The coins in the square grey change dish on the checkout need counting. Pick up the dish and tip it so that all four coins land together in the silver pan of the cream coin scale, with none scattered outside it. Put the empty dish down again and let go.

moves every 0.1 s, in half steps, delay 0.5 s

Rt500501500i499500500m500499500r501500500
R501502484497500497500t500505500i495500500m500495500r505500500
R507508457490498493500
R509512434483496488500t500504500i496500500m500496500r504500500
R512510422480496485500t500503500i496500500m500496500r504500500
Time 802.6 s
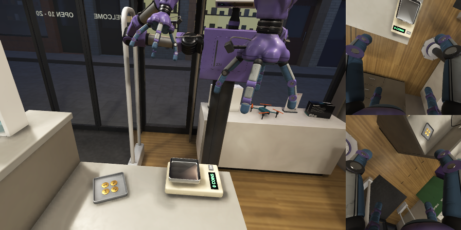C526 R475533491477590464403474496195t500390679i609500679m500609679r391500679 L562549388500600500412500548195t500610679i610500679m500390679r390500679

R514510416477496484500t500503500i496500500m500496500r504500500
R516510407475496483500t500503500
R518510395473496479500t500499500i499500500m500499500r501500500
R520508390471496476500t500504502i492500502m500492502r508500502
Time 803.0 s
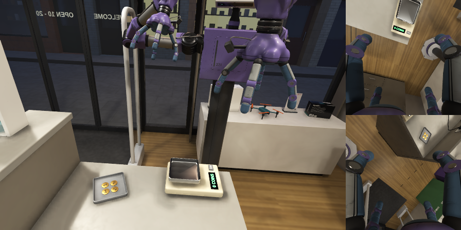C526 R476534485481589459403477496190t500395679i604500679m500604679r396500679 L562549388500600500412500548195t500610679i610500679m500390679r390500679

R519510388471496476500t500501500i500500499m500500499r500500499
R514510388471496476500t500505500i493500501m500493501r507500501
R512510387470494474500t500498499i503500499m500503499r497500499
R505512387469494475500t500499499i503500499m500503499r497500499
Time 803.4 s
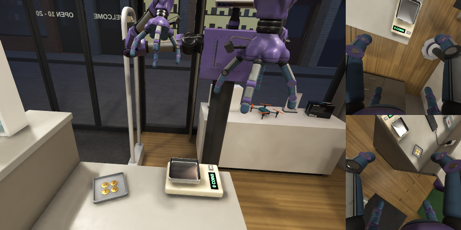C526 R479537465493583445401489497181t500399679i600500679m500600679r400500679 L562549388500600500412500548195t500610679i610500679m500390679r390500679

R502516389469494475500
R495522388468492477500
R487528391466492478500
R476534399466492478500
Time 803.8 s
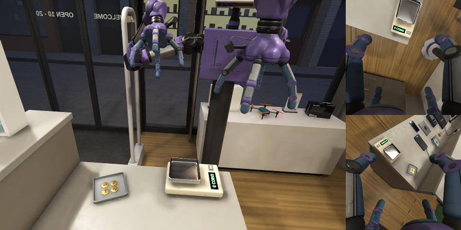C526 R483539441509571430400507494174t500402680i596500680m500596680r404500680 L562549388500600500412500548195t500610679i610500679m500390679r390500679

R467540405464494479500
R456550414464496479500
R447558428463498482500
R440564437463502482500
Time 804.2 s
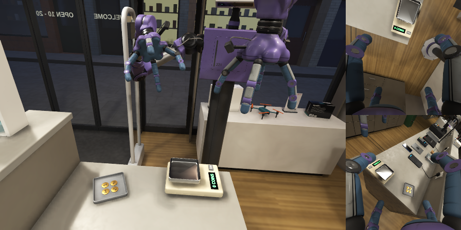C526 R483542417524551418404522485180t500400679i599500679m500599679r401500679 L562549388500600500412500548195t500610679i610500679m500390679r390500679

R440570442464508479500
R449574442468514479500
R463572440471520480500
R478564433476528480500
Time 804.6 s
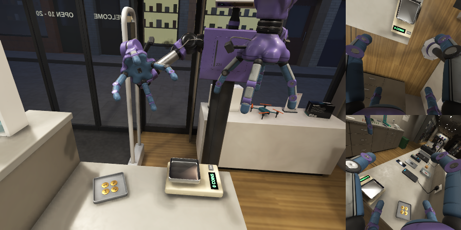C526 R476551398535525410409532474180t500400679i600500679m500600679r400500679 L562549388500600500412500548195t500610679i610500679m500390679r390500679

R488558426482532480500
R496548425487534482500
R501540425490536483500
R502532428492538484500
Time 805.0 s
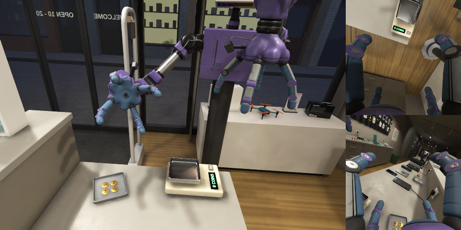C526 R465565385531498405412538470180t500400679i600500679m500600679r400500679 L562549388500600500412500548195t500610679i610500679m500390679r390500679

R502528433497540484500
R501520440498540486500
R499512445500538487500
R496510453500538487500
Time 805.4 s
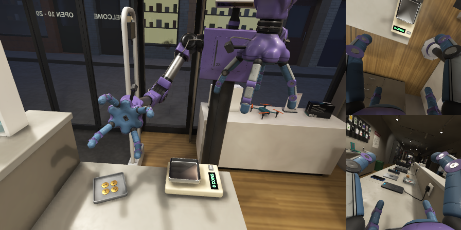C526 R462576369509483402413547484180t500400679i600500679m500600679r400500679 L562549388500600500412500548195t500610679i610500679m500390679r390500679

R493508461502540486500
R492506473504540485500
R489504481506538484500
R484506490507538486500
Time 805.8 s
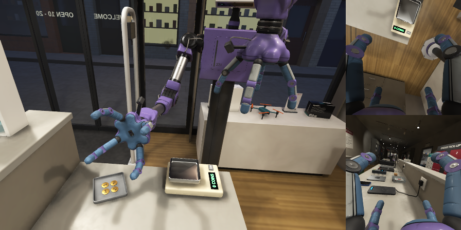C526 R462580357483481403417556503180t500400679i600500679m500600679r400500679 L562549388500600500412500548195t500610679i610500679m500390679r390500679

R481508498509536485500
R477512506510536482500
R473514513510536480500
R471520518512534479500
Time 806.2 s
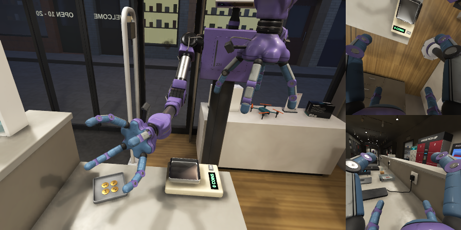C526 R460582349453486413429565528180t500400679i600500679m500600679r400500679 L562549388500600500412500548195t500610679i610500679m500390679r390500679

R471526522514532478500
R471534527515530475500
R470538529516526473500
R473542532518524472500
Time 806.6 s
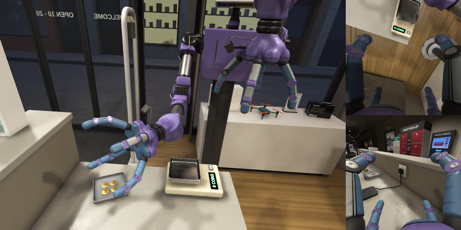C526 R455585350431498428447570548180t500400679i600500679m500600679r400500679 L562549388500600500412500548195t500610679i610500679m500390679r390500679

R476544533518522472500
R479546532517520470500
R483546530516516468500
R490540527516512473500
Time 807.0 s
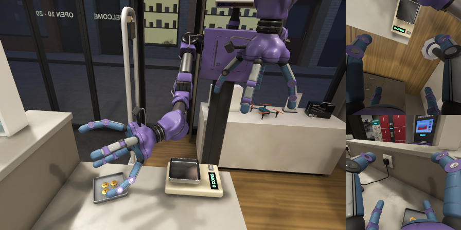C526 R448592356418517445471571564180t500400679i600500679m500600679r400500679 L562549388500600500412500548195t500610679i610500679m500390679r390500679

R494530520512508479500
R496518511506504489500
R499504503502502495500
hold
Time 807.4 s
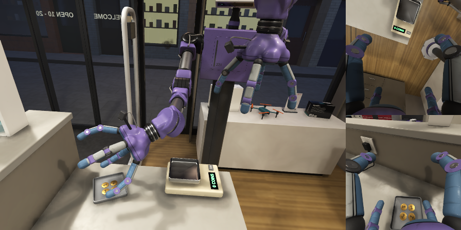C526 R444602362417537459493567574180t500400679i600500679m500600679r400500679 L562549388500600500412500548195t500610679i610500679m500390679r390500679

hold
R500502500
R499504498
R498508496
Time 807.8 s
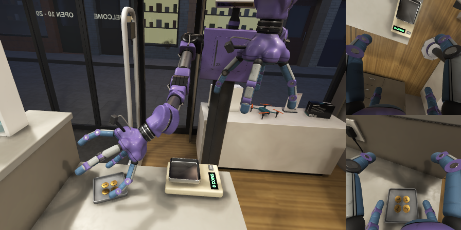C526 R442609367421553468508560580180t500400679i600500679m500600679r400500679 L562549388500600500412500548195t500610679i610500679m500390679r390500679

R497512495500502500500
R497512495
R498510496
R499510498
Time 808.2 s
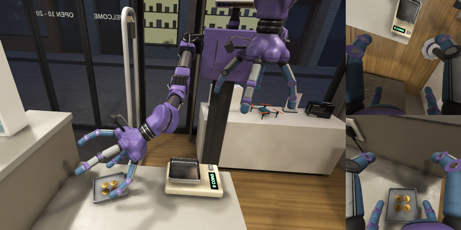C526 R442609367421553468509560580180t500400679i600500679m500600679r400500679 L562549388500600500412500548195t500610679i610500679m500390679r390500679

R499510498
R500510500
R500512500
R500512500
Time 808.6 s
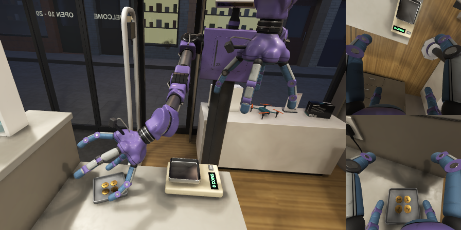C526 R442611366421553469509560580180t500400679i600500679m500600679r400500679 L562549388500600500412500548195t500610679i610500679m500390679r390500679

R502510499
R500510500
R500508500
R500508500
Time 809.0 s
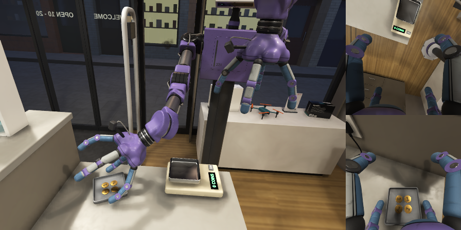C526 R442614366421553469509560580180t500400679i600500679m500600679r400500679 L562549388500600500412500548195t500610679i610500679m500390679r390500679

R500508500
R500500500
hold
hold
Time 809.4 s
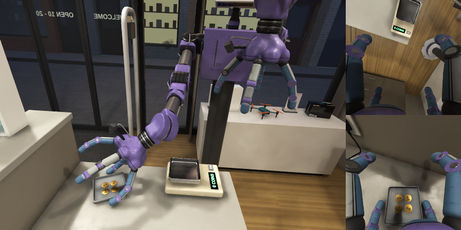C526 R442616366421553469509560580180t500400679i600500679m500600679r400500679 L562549388500600500412500548195t500610679i610500679m500390679r390500679

hold
hold
hold
R500502500t500502500i499500500m500499500r501500500
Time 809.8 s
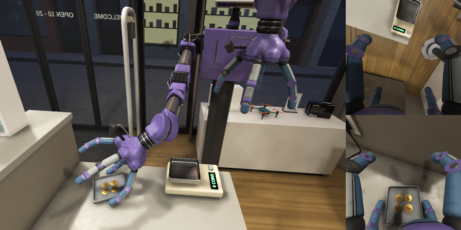C526 R442616366421553469509560580179t500400679i600500679m501599679r401500679 L562549388500600500412500548195t500610679i610500679m500390679r390500679

R503504501t500507501i492500502m500492502r507500502
R503504501t500514502i481500503m500481503r519500503
R503504501t500515502i478500503m500478503r522501503
R500504500t500519501i471500501m500471501r529501501
R503504501r524502500
Rt500510500i485500500m495477500r523504500
R503502501t500501500i498500500m492485500r516507500
R502502499t500489498i521500497m494507497r493506497
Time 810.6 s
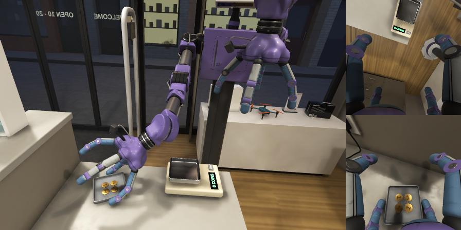C526 R442617366421553469509560580165t500407680i592500680m500592680r408499680 L562549388500600500412500548195t500610679i610500679m500390679r390500679

Rt500491498i519500497m493505496r495508496
R502502499m492504496r496508496
R501504502t500502499i500500499m493502499r498507499
R501504502t500507500i490500500m496492502r508504502
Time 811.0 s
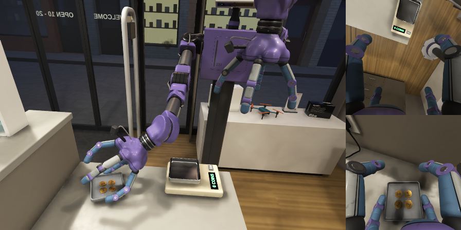C526 R443618366421553469509560580133t500426681i564500682m509579681r421492681 L562549388500600500412500548195t500610679i610500679m500390679r390500679

R503504501t500512500i482500500m497483502r517503502
R503506501t500518499i474500497m498472500r528502500
R501506502t500516499i477500497m496470499r530503499
R503504501t500513498i482500496m494469498r531506498
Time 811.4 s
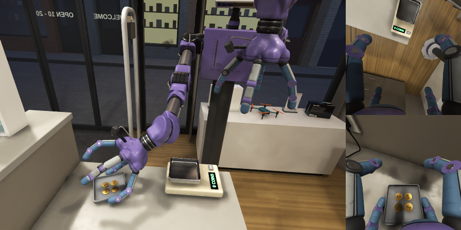C526 R443618366421553469509560580149t500418679i581500679m504586678r414497678 L562549388500600500412500548195t500610679i610500679m500390679r390500679

R503504501t500498501i503500502m491499500r501509500
R503506501t500490501i519500503m490492500r508510500
R503506503t500492501i517500503m488488500r512512500
R505506502m488482499r518512499
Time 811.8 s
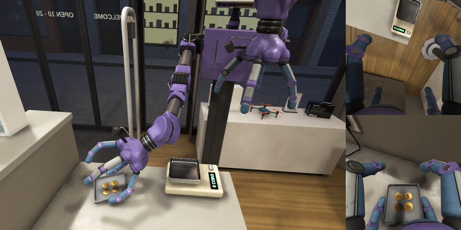C526 R443619366421553469509560580132t500431679i564500678m506582679r418494679 L562549388500600500412500548195t500610679i610500679m500390679r390500679

R505508502i499500500m489497500r503511500
R503508501t500506499i489500498m490491500r509509500
R503510503t500513498i479500496m491481499r519509499
R505514502500500500500t500519496i472500493m491470497r530509497
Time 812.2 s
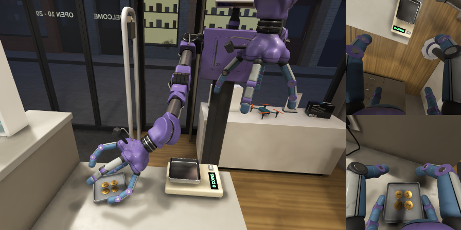C526 R444620366421553469509560580124t500436679i557500678m508580679r420492679 L562549388500600500412500548195t500610679i610500679m500390679r390500679

Rt500515497i478500494m491469497r531509497
R503510503t500510498i486500496m488470497r530512497
R503508503t500505499i493500498m486469496r531513496
R505508502t500503499m485470496
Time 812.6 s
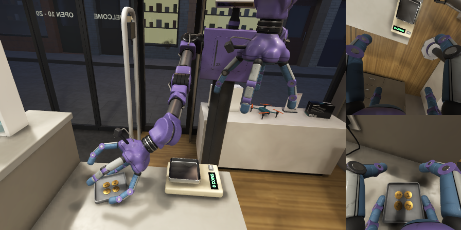C526 R444620367421553469509560579126t500434678i563500679m509579679r421492679 L562549388500600500412500548195t500610679i610500679m500390679r390500679

R504508500
Ri499500500r528517496
hold
R500500500
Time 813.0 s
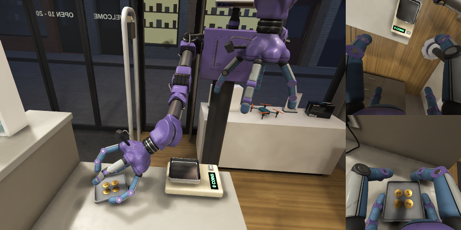C526 R445622367421553469509560579099t500453675i536500672m515572678r428485678 L562549388500600500412500548195t500610679i610500679m500390679r390500679

R500496500501500497500
R497488499502500495500
R496478500503500492500
R496468500503500492500
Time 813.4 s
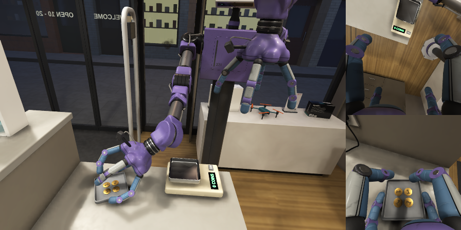C526 R446623367421553469509560579093t500456674i532500671m518569678r431482678 L562549388500600500412500548195t500610679i610500679m500390679r390500679

R497462497503500492500
R497460497503500492500
R497462499503502492500
R500470500
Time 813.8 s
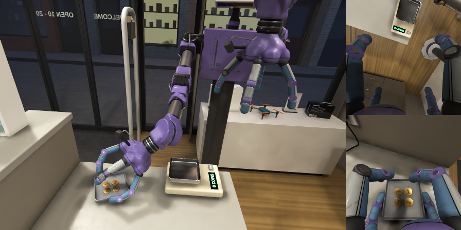C526 R446622367423556470511559580093t500456674i532500671m518569678r431482678 L562549388500600500412500548195t500610679i610500679m500390679r390500679

R500476500
R500488500
hold
hold
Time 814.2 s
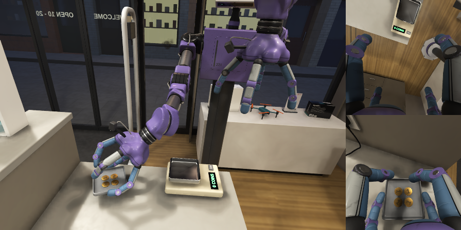C526 R445614367426561471514556581093t500456674i532500671m518569678r431482678 L562549388500600500412500548195t500610679i610500679m500390679r390500679

hold
hold
hold
hold
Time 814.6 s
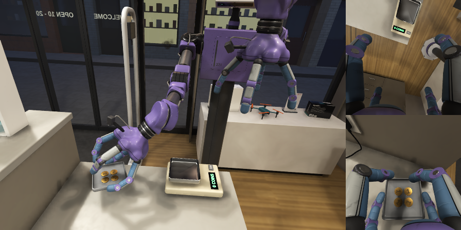C526 R445611367427562472516556582093t500456674i532500671m518569678r431482678 L562549388500600500412500548195t500610679i610500679m500390679r390500679

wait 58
R501490502497498495500
R504480505494496487500
R508470507493494479500
R517466508492494473500
R533460509490492469500
R549460511489492467500
R560466512491492467500
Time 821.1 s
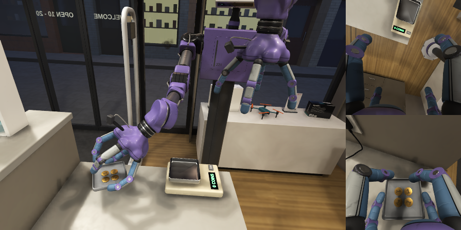C526 R445609367429563470516556581093t500456674i532500671m518569678r431482678 L562549388500600500412500548195t500610679i610500679m500390679r390500679

R569470510490492465500
R580476512492492464500
R586480511492492464500
R593486510492492464500
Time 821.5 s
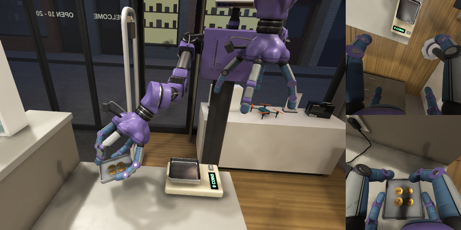C526 R452602369444574462523558578093t500456674i532500671m518569678r431482678 L562549388500600500412500548195t500610679i610500679m500390679r390500679

R595490509492494464500
R595492511492494464500
R597494510494494463500
R595496509494494463500
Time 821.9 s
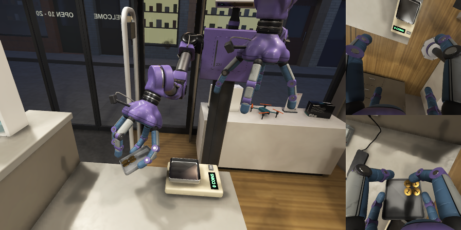C526 R468596371467582453533557576093t500456674i532500671m518569678r431482678 L562549388500600500412500548195t500610679i610500679m500390679r390500679

R590498509492494464500
R581502509492494464500
R572506509494494463500
R558510506494494463500
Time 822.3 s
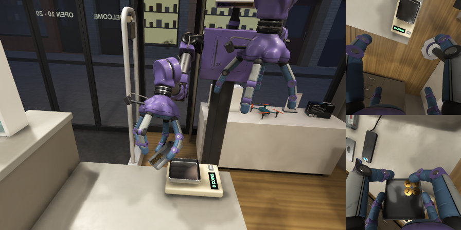C526 R489594373490584447543552574093t500456674i532500671m518569678r431482678 L562549388500600500412500548195t500610679i610500679m500390679r390500679

R545512506493494461500
R526514504493494461500
R508516503494494463500
R493518503496496462500
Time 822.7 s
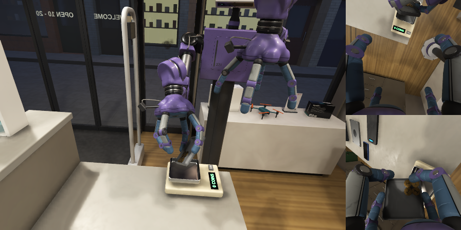C526 R508593375514580442552544573093t500456674i532500671m518569678r431482678 L562549388500600500412500548195t500610679i610500679m500390679r390500679

R482518504495496460500
R478518504494496463500
R477518502494496463500
R480516500496498467500
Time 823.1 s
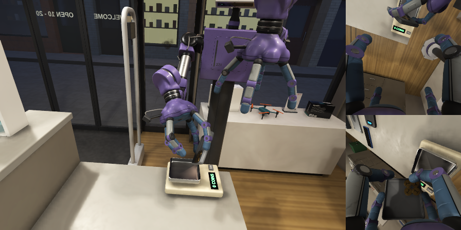C526 R517595376536570439560533573093t500456674i532500671m518569678r431482678 L562549388500600500412500548195t500610679i610500679m500390679r390500679

R483514501496500471500
R486510502495500476500
R487510501496500478500
R489510501498500481500
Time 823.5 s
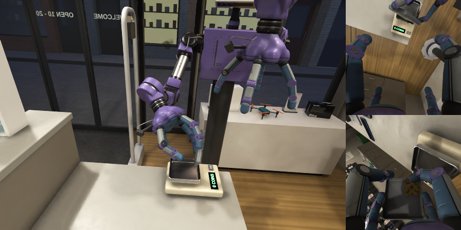C526 R515598377555556438564519574093t500456674i532500671m518569678r431482678 L562549388500600500412500548195t500610679i610500679m500390679r390500679

R494508501498500486500
R496506502497500488500
R496506500498500490500
R496502500
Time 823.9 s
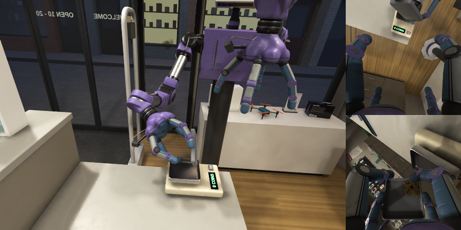C526 R512601377566541437566507574093t500456674i532500671m518569678r431482678 L562549388500600500412500548195t500610679i610500679m500390679r390500679

hold
hold
hold
hold
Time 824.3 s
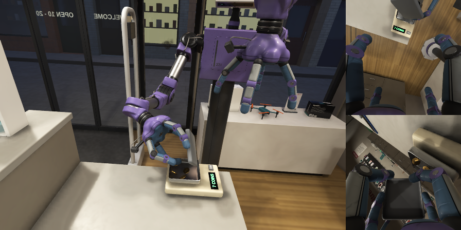C526 R510602377570533437567502574093t500456674i532500671m518569678r431482678 L562549388500600500412500548195t500610679i610500679m500390679r390500679

hold
hold
hold
hold
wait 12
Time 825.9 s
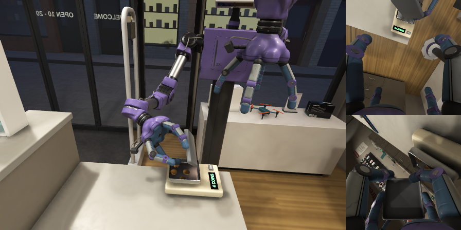C526 R510602377570532436567501574093t500456674i532500671m518569678r431482678 L562549388500600500412500548195t500610679i610500679m500390679r390500679

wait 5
R504496500502500508500
R508492498503500516500
R514488498505500524500
R517488499505500531500
R519484498504502533500
R519482498505502535500
R522482496506502537500
R522482496507504539500
R519482498506504537500
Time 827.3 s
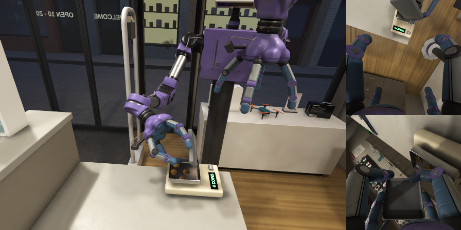C526 R511601377567540437566507575093t500456674i532500671m518569678r431482678 L562549388500600500412500548195t500610679i610500679m500390679r390500679

R512480497506504537500
R496484495508504536500
R480486494508506536500
R459490492508506536500
